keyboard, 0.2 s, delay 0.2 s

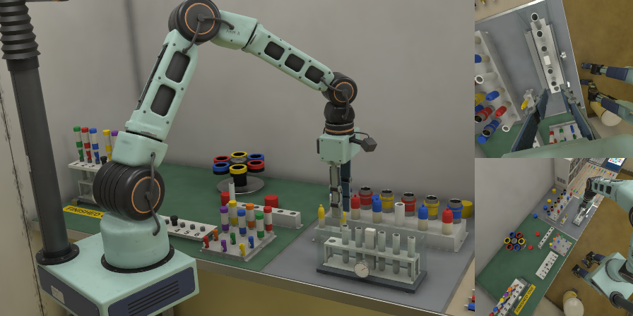R 197 615 1405, 0 100 0, -53 0 -85, 32. Base. Camera 1640, -2 32 95, 100 7 0

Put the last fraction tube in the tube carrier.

> a26 w35
